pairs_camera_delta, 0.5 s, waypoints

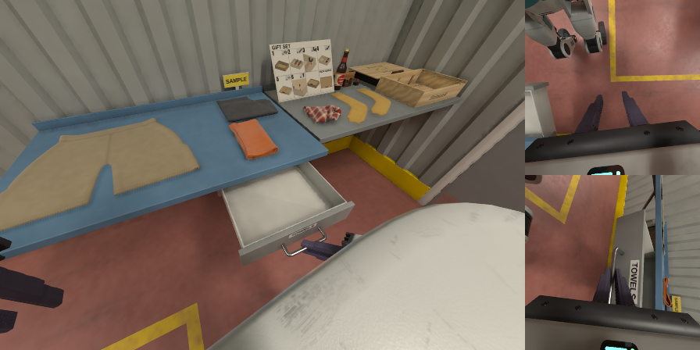R 137 224 549, -75 3 66, -24 -94 -23, 12. L -354 203 267, 0 70 72, -86 37 -36, 45. Base. Head -32 46. Camera 1280, 0 -70 -72

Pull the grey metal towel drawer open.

R: position x=+5 y=+9 z=-8 rotation rx=-0.5 ry=+0.1 rz=+0.4 grip=-2 | L: position x=+0 y=-1 z=+0 rotation rx=+0.3 ry=-0.2 rz=+0.1 | base forward=+0 left=+0 turn_left=+0.0 | head pan=+0.1 tilt=+0.0
